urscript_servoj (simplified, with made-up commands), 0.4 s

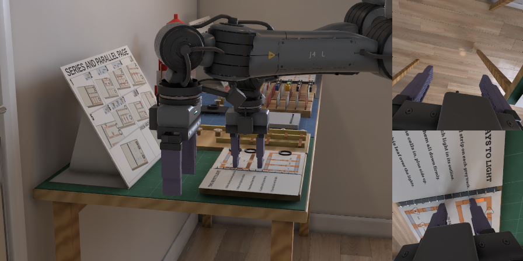R joints 7 1 -32 74 -33 -79 -26, 373 -32 36, -3 0 -100, 100 -1 -3, 46. L joints 5 2 24 91 0 -97 -24, 429 419 146, 0 0 -100, 0 -100 0, 94. Torso joints 716. Base. Camera 214 1330 466, 20 -95 -25, -98 -20 0
right: servoj([0.1298, 0.0189, -0.5512, 1.2830, -0.5772, -1.3845, -0.4487])
right: rq_move(131)
left: servoj([0.0880, 0.0392, 0.4171, 1.5962, -0.0001, -1.6925, -0.4188])
left: rq_move(0)
set_torso([0.716])
set_base([0.000, 0.000, 0.0000])

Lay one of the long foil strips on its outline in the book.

right: servoj([0.0602, 0.0256, -0.4196, 1.3954, -0.5418, -1.4408, -0.3652])
right: rq_move(39)
